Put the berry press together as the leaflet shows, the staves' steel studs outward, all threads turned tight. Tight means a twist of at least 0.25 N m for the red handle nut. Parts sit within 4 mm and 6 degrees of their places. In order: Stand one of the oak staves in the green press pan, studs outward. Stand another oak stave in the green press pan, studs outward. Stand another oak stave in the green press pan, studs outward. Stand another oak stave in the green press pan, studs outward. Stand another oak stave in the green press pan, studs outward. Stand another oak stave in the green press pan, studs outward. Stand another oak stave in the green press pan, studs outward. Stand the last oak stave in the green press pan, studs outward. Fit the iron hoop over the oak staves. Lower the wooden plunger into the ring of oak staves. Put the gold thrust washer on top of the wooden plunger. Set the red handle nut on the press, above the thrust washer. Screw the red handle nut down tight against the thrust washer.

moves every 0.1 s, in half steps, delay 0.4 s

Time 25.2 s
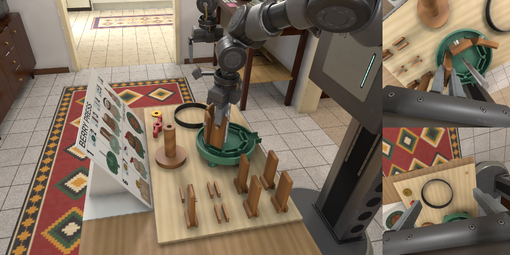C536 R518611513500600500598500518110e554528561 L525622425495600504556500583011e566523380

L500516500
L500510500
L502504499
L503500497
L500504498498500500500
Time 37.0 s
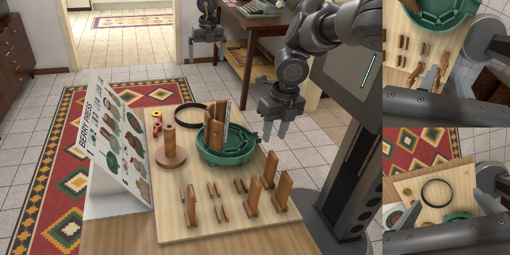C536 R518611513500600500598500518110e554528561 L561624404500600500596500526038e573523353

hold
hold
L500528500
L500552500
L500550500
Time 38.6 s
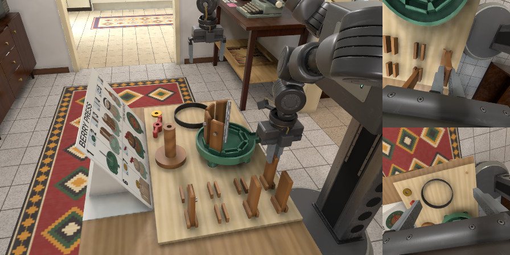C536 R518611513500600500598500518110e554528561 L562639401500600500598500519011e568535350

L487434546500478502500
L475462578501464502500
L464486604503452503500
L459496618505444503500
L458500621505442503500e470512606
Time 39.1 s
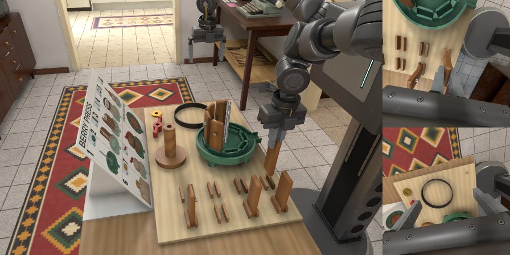C536 R518611513500600500598500518110e554528561 L561624403500600500597500523011e573525350

L460500620505444503500e478512608
L463500610505450503500
L464502596505458503500
L469506567503476503500
L479506544501490502500
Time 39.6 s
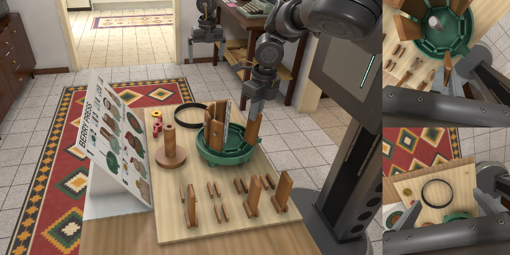C536 R518611513500600500598500518110e554528561 L551621433497600502576501566011e566524373

L489504520
L499500506
hold
hold
hold
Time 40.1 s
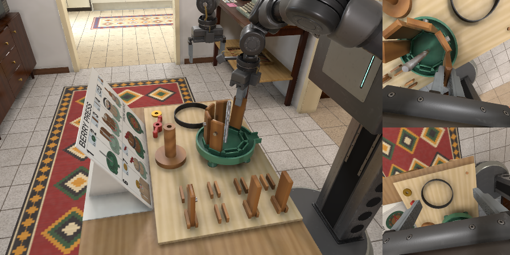C536 R518611513500600500598500518110e554528561 L543622453495600504556500583011e563529394

hold
L500508498
L499516498
L498514500
L500508500
L502504499
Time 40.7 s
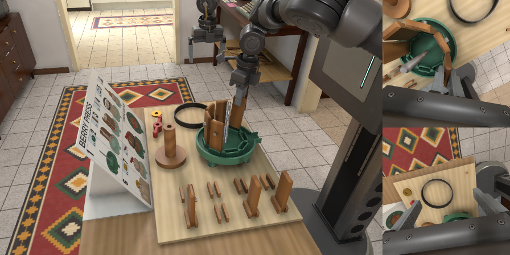C536 R518611513500600500598500518110e554528561 L543622453494600504556500583011e563529394

L505502497
L500504498499500498500
L498510501498500493500
L495514505494500492500
L495516505494500492500
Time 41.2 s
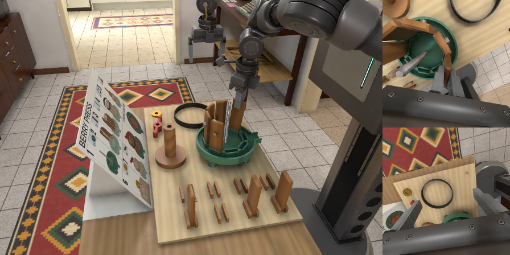C536 R518611513500600500598500518110e554528561 L543625453494600504556500583011e562531395

L495512503
L498506501499500498500
L498502500
hold
hold
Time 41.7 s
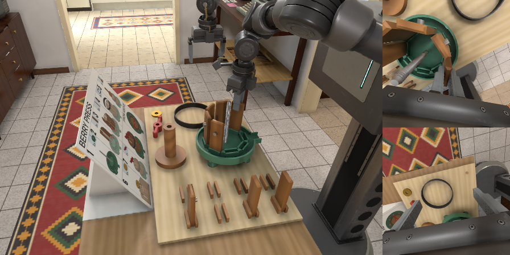C536 R518611513500600500598500518110e554528561 L542628453499600500556500583011e562533398

L500502498500500500513
hold
hold
hold
L500490500500500500514
L500476500
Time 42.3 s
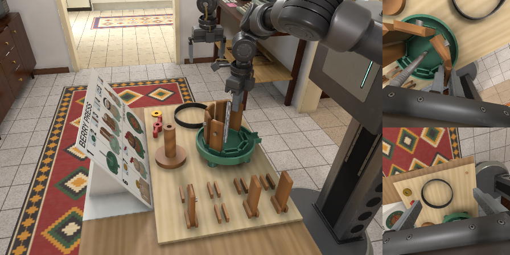C536 R518611513500600500598500518110e554528561 L542629453500600500556500583011e561534399

L500454498500498500500
L503436497500496500500
L512440484500484500500
L526466463500462500500
L538490439500438500500e499492428
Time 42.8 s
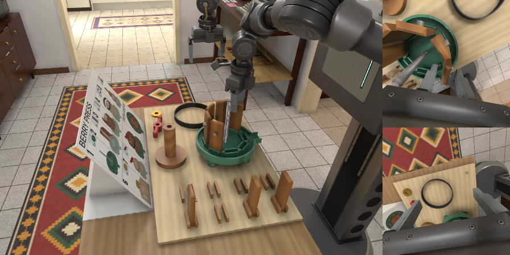C536 R518611513500600500598500518110e554528561 L542627453500600500557500582038e562533399

L543502416500418500500e497500411
L543504401500406500500e501506397
L537500392500402500500
L531500390500402498500
L528500387499400498500e532492397
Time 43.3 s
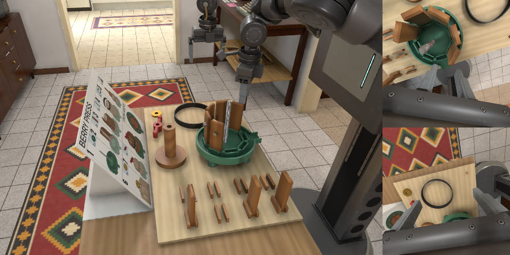C536 R518611513500600500598500518110e554528561 L547615446500600500532500595038e564526389

L528502387499400498500e545482402
L529500390500400500500e550490399
L529502392500402500500e548506398
L527508391499404498500e551514403
L522528402500412498500e544528414
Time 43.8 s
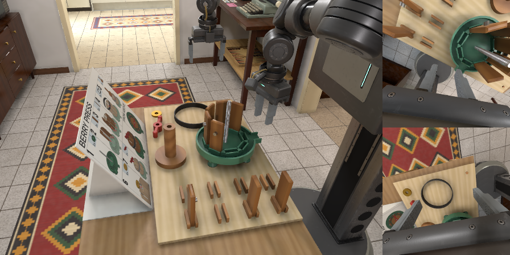C536 R518611513500600500598500518110e554528561 L556616418500600500446500584038e568527360

L520554420500428500500
L514558444498448500500
L509546465499468498500
L504526483500484500500
L501510494500494500500
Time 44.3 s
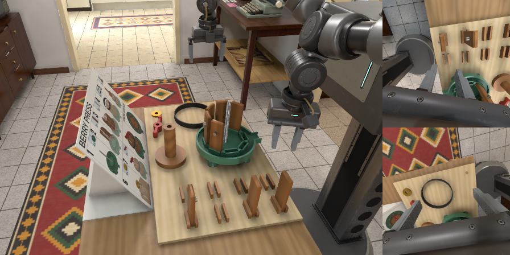C536 R518611513500600500598500518110e554528561 L563619389500600501400500510038e581529333

hold
hold
hold
L500526500
L502552500
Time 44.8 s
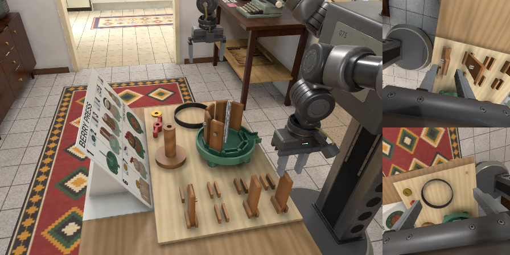C536 R518611513500600500598500518110e554528561 L566629380500600501402500482038e583537325

L502550500
L500532502500500502462
L500514502
hold
hold
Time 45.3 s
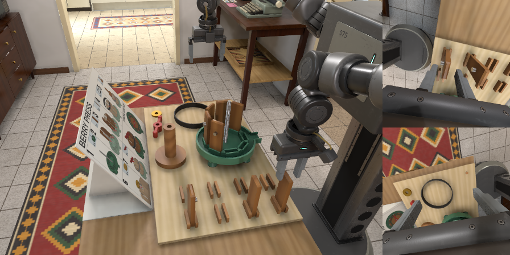C536 R518611513500600500598500518110e554528561 L566634380500600500402500482038e581542325

hold
hold
L500498500
L500484500
L500466500
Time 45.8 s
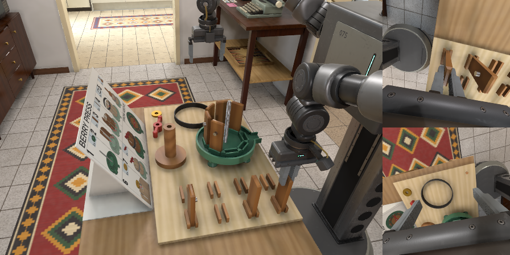C536 R518611513500600500598500518110e554528561 L566639380500600500402500482011e579545326

L499440504e520450503
L497422514500500500500e522436512
L492432541e500446533
L483458570502500499500e474466555
L472480596504500499500e452480577
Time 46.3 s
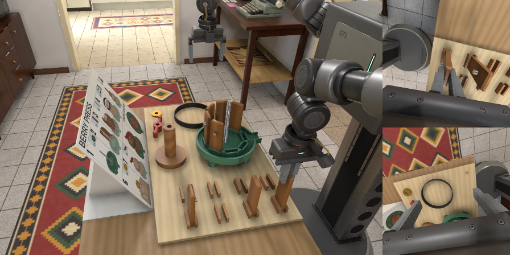C536 R518611513500600500598500518110e554528561 L566635380500600500402500482011e580542325

L468494612504500501500e443490591
L469500618504500501500e443500599
L471500618506500501500e451502599
L471498618506500501500e459502601
L470500614506500501500e467504601
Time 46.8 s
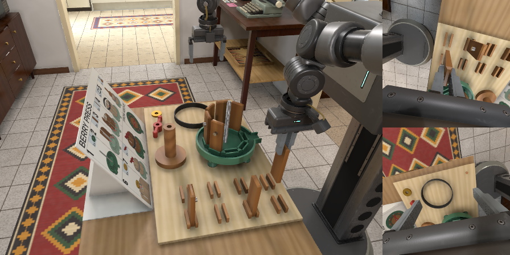C536 R518611513500600500598500518110e554528561 L562621394500600502402500482011e577530337

L472502606
L475502593503500503500
L482502566
L488504538
L494504517
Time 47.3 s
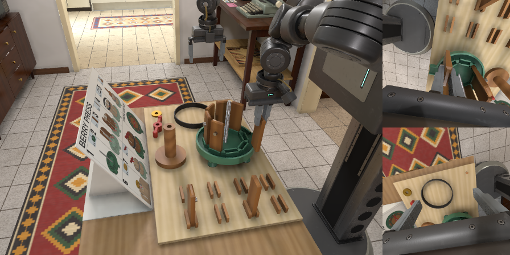C536 R518611513500600500598500518110e554528561 L554621425500600505402501482011e565531365

hold
hold
hold
hold
hold
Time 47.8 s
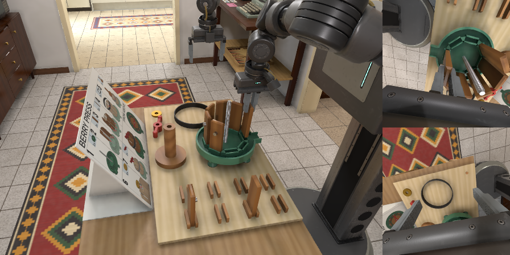C536 R518611513500600500598500518110e554528561 L549622442498600507402500482011e561533379

L502508500
L502516500
L502514500
L500508500
L500504498
L501502496
L500504498498500500500
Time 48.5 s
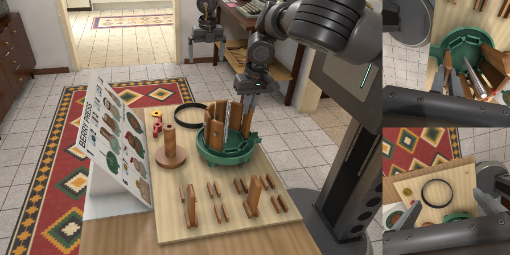C536 R518611513500600500598500518110e554528561 L549624442498600507402500482011e561534379

L499510504494500499500
L498514508490500498500
L500514508490500498500
L501512506494500499500
L500508502
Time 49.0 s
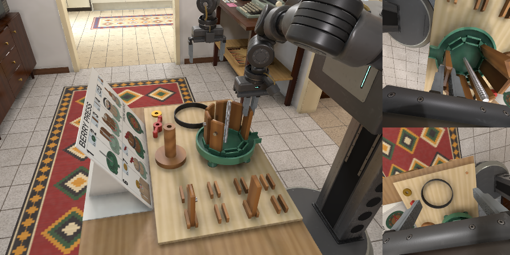C536 R518611513500600500598500518110e554528561 L549626441498600507402500482011e560535379

L500504500498500500500
L500502498
hold
hold
L500502498500500500513
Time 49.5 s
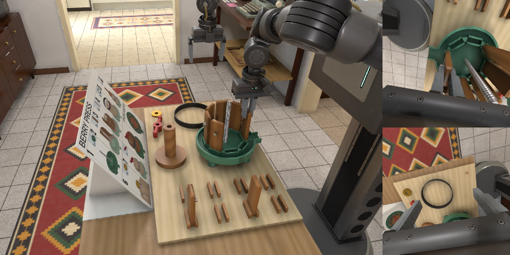C536 R518611513500600500598500518110e554528561 L549629443500600500402500482011e559536386

hold
hold
hold
L500496500500500500514
L500484500
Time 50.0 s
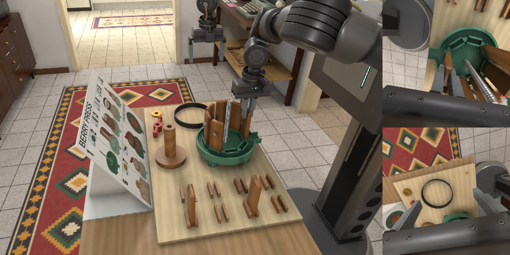C536 R518611513500600500598500518110e554528561 L549629443500600500402500482013e559536386

L500470500
L500448498
L500434492e523450489
L499448469
L498474442
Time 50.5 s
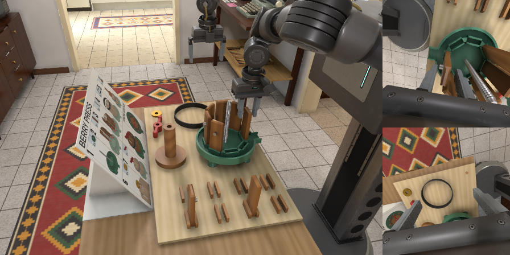C536 R518611513500600500598500518110e554528561 L549628443500600500402500482038e560536386

L493492412
L492500391
L492502381e525498399
L494502381
L494500383
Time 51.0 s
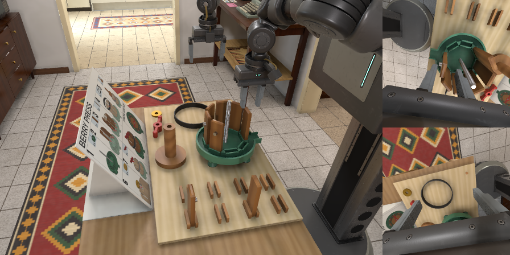C536 R518611514500600500598500518110e554528561 L549615437500600500402500482038e564527379

L493502385
L491510385
L492520389e539514423
L496540408
L497558429
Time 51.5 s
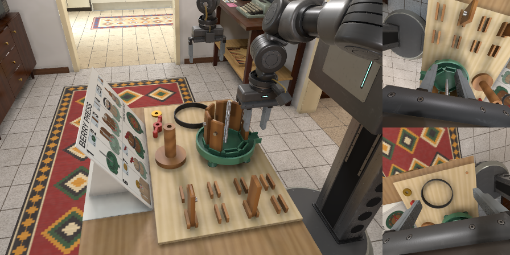C536 R518611513500600500598500518110e554528561 L547616406500600501402500482038e571527352

L497554454
L496536474
L499518489
hold
hold
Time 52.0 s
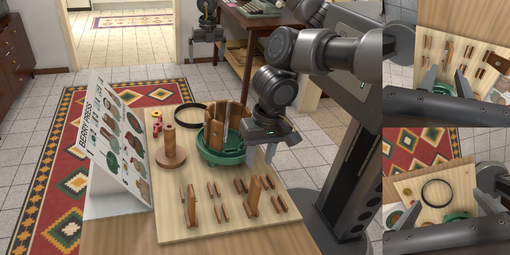C536 R518611513500600500598500518110e554528561 L545624379500600501402500482038e579534332

hold
L500526500
L500550500
L502548500
L502532500500500500462
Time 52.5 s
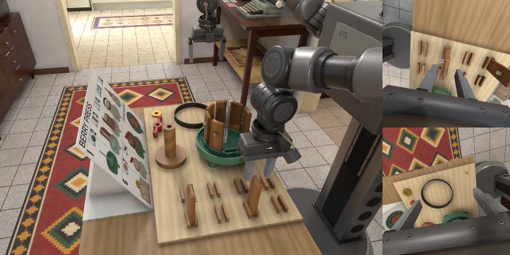C536 R518611513500600500598500518110e554528561 L545629376500600500402500482038e579538330

L500514502
hold
L500500500
hold
hold
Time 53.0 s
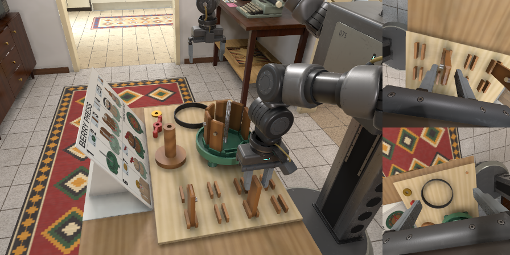C536 R518611513500600500598500518110e554528561 L545638376500600500402500482038e576544330

L500498500
L500484500
L500464500e510470502
L501436506500502500500e517450506
L502418517500508500500
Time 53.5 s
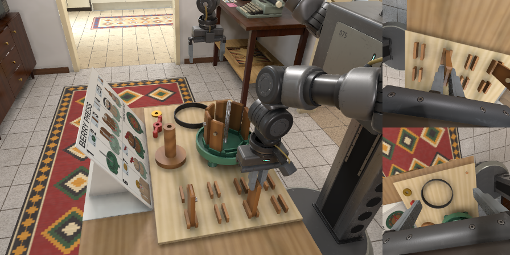C536 R518611513500600500598500518110e554528561 L545639376500600500402500482011e576544330

L503432546500522500500
L502460577502536499500
L501484605505548497500
L501496622505556497500e454488586
L501500628504558499500e454492596
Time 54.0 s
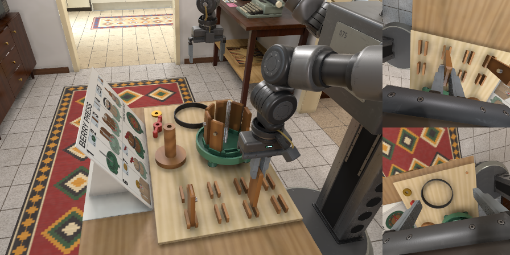C536 R518611513500600500598500518110e554528561 L545626377500600500401500484011e579535331

L501498628506558499500e460494597
L502500616506552499500e468498587
L503502597506540499500e477500577
L501504570504522501500
L501506546502508500500
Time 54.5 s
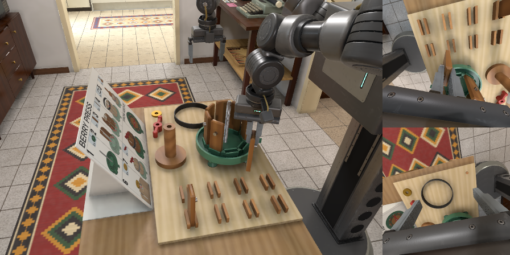C536 R518611513500600500598500518110e554528561 L545621405502600503404502529011e570530351

L501504521
hold
hold
hold
hold
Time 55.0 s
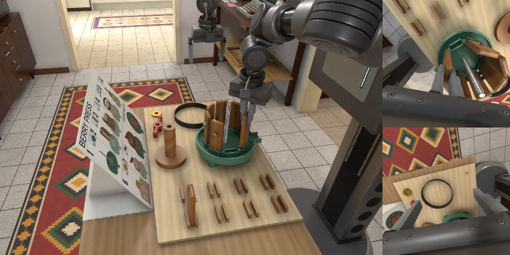C536 R518611513500600500598500518110e554528561 L546622429504600505417500556011e563531370

L500508500
L501516502
L502514500
L500508500
L499504498
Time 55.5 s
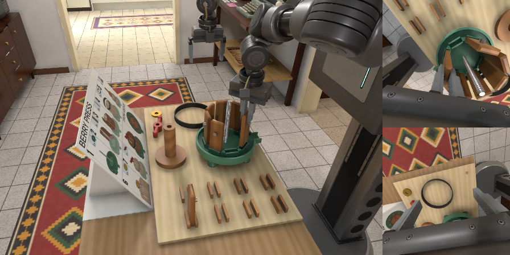C536 R518611513500600500598500518110e554528561 L546622429504600506417500556011e563531370

L499502498
L500506498497500503500
L501510502495500505500
L503514505493500504500
L505514505492500506500
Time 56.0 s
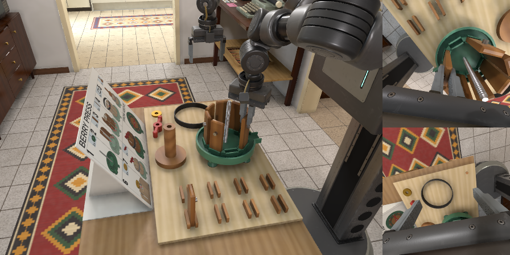C536 R518611513500600500598500518110e554528561 L546625429504600506417500556011e562533371

L503512505
L501508502498500501500
hold
hold
L500502500500500500513
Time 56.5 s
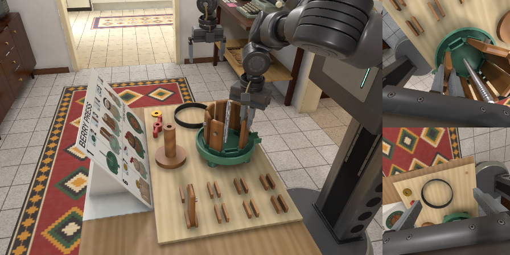C536 R518611513500600500598500518110e554528561 L546628430500600501417500556011e561534374

hold
hold
hold
L502496500500500500514
L502482500
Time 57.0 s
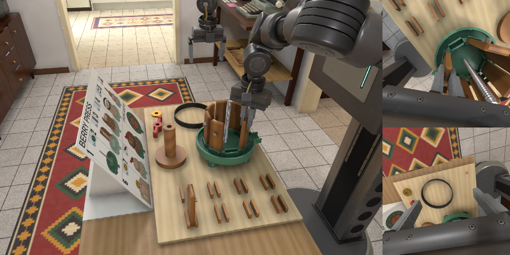C536 R518611513500600500598500518110e554528561 L547629431500600500417500556013e561534376

L500464500
L497444495
L493434488500496500500
L476450463500488500500
L458478438500478500500e514488458
